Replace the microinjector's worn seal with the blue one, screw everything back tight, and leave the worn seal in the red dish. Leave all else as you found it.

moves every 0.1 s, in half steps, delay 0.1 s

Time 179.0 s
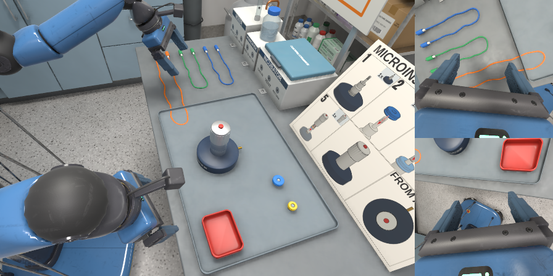C552 R481614296524590536556517419094e391584267 L483614414549587510479523405094e386584373

hold
R506496510498498501500
R516488526495496504494
R527480543490494506500
R538474560486494508496
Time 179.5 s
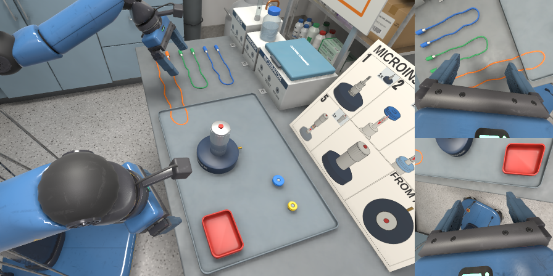C552 R483613300522592534557516419088e394584268 L483614414549587510479523405094e386584373

R546470570485492510500
R547468572483490511496
R547470572482490509500
R548474574484490508496
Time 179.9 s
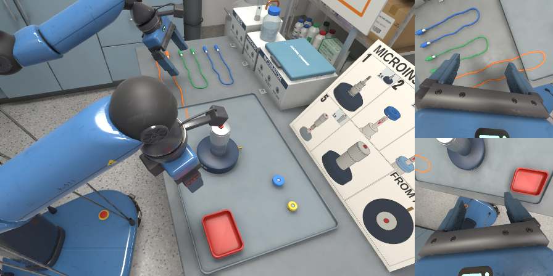C552 R494606315513597522561510422080e414581275 L484614414549587510479523405094e386584373

R548482574484492508500
R548490574482492509496
R548496574482490509500
R546498570483490506500
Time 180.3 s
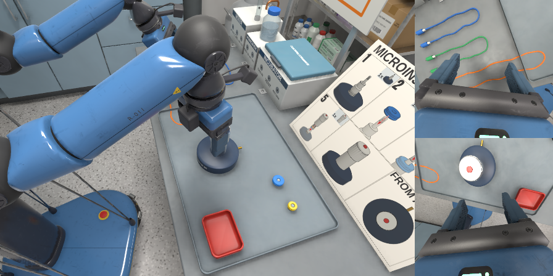C552 R505603332504599510566504425072e433571289 L483614414549587510479523405094e386584373

R537498559487492505500
R526498541491494504500
R514498520
hold
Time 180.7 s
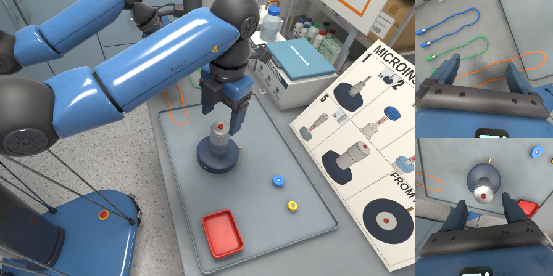C552 R512603344499600500570500429072e445557301 L484614414549587510479523405094e386584373

hold
hold
R500504500
R501524502
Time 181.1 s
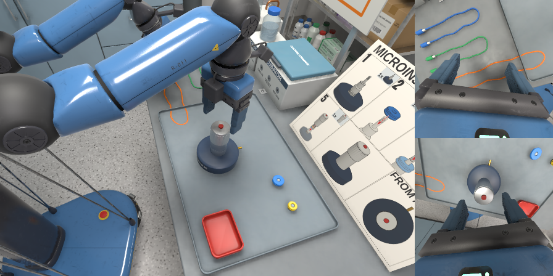C552 R512603344500600500570500429072e445557302 L483614414549587510479523405094e386584373

R500544500
R497554499
R499556498
R500552500
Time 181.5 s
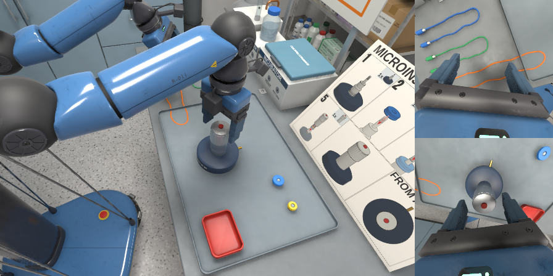C552 R512613344500600500570500429072e445558301 L483614414549587510479523405094e386584373

R500542500499500498500
R498522501
R498506501
R500500500
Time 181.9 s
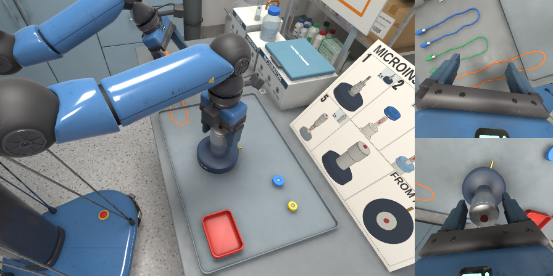C552 R512620344500600500570500429072e444558301 L484614414549587510479523405094e386584373

R500500500500500500460
R499498498500500500460
R500498500500500500460
R500500500500500500460
R500500500500500500460
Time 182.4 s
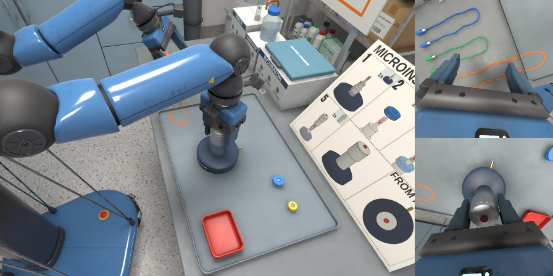C552 R512620344500600500570500429048e444558301 L483614414549587510479523405094e386584373

R500498500500500500490
R500498500500500500490
R500498500500500500490
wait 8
R500496500500456500500
R500496500500412500500
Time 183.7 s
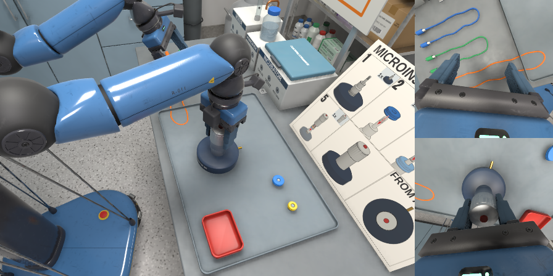C552 R512620344500600500573500432047e444558301 L483614414549587510479523405094e386584373

R500496500500398500500
R500496500500398500500
R500496500500398500500
R500496500500398500500
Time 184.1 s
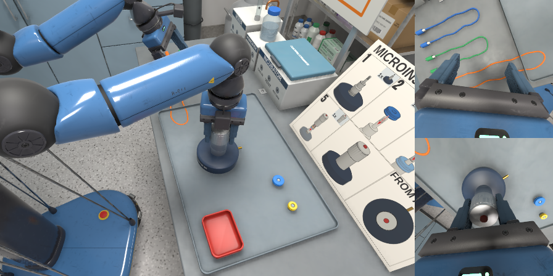C552 R512620344500600500600500502047e444558301 L484614414549587510479523405094e386584373

R498496501500398500500
R498496501500398500500
R498496501500398500500
R498496501500400500500
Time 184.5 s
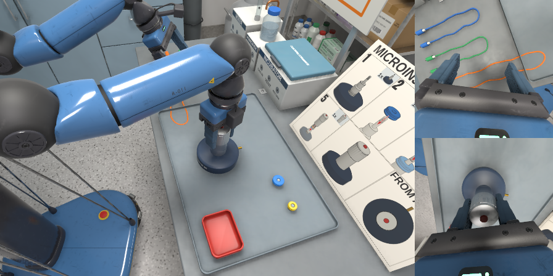C552 R512620344500600500576500565047e444558301 L484614414549587510479523405094e386584373

R498496501500398500500
R498496501500398500500
R498496501500398500500
R500496500500398500500
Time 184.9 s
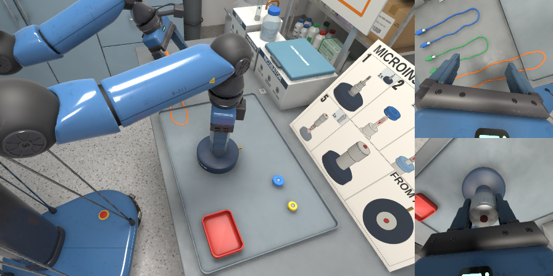C552 R512620344500600500498500600047e444558301 L484614414549587510479523405094e386584373

R500496500500398500500
R500496500500398500500
R498496501500398500500
R498496501500398500500
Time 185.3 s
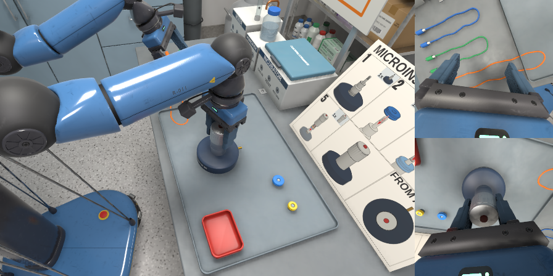C552 R512620344500600500428500570047e445558301 L483614414549587510479523405094e386584373

R500496500500398500500
R500496500500400500500
R500496500500400500500
R500496500500398500500
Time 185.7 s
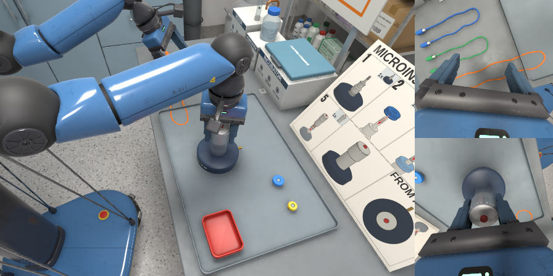C552 R512620344500600500400500499047e445557301 L483614414549587510479523405094e386584373

R500496500500398500500
R500496500500398500500
R500496500500398500500
R500496500500398500500
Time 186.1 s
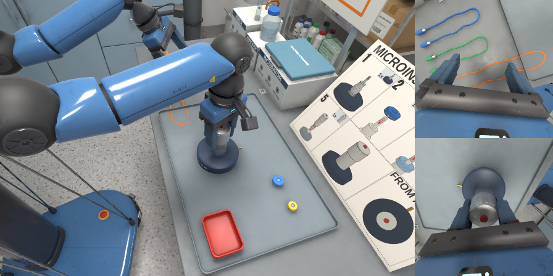C552 R512620344500600500430500429047e445557301 L483614414549587510479523405094e386584373

R500496500500398500500
R500496500500400500500
R500496500500400500500
R500496500500406500510
